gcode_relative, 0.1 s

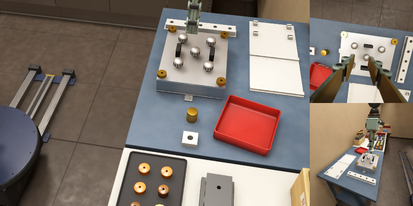R 887 41 197, -1 -2 -100, 0 100 -2, 42. Camera 916 -806 782, -10 66 -74, 99 17 1

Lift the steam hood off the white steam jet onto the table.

G91 G1 X2.3 Y4.6 Z-6.5
